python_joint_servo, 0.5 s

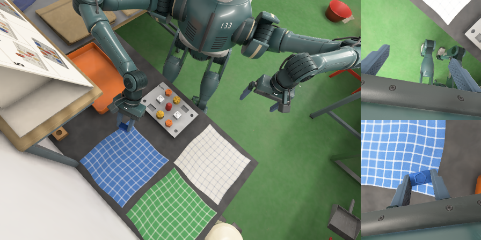R joints 110 35 -115 98 -105 65 74, 578 -168 83, 50 -6 -86, -11 -99 0, 35. L joints 150 58 -123 114 -56 97 -131, 356 270 237, 0 0 -100, 0 -100 0, 110. Torso joints 254. Base. Camera 769 12 800, -39 2 -92, -33 93 16
right.servo_j([1.924, 0.611, -2.003, 1.714, -1.839, 1.126, 1.300])
right.gripper.move(0.035)
left.servo_j([2.611, 1.012, -2.149, 1.990, -0.978, 1.692, -2.284])
left.gripper.move(0.110)
torso.move(0.254)
base.move(0.000, 0.000, 0.000)

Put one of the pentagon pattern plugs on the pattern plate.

right.servo_j([1.937, 0.347, -1.933, 1.773, -1.813, 1.332, 1.722])
right.gripper.move(0.000)
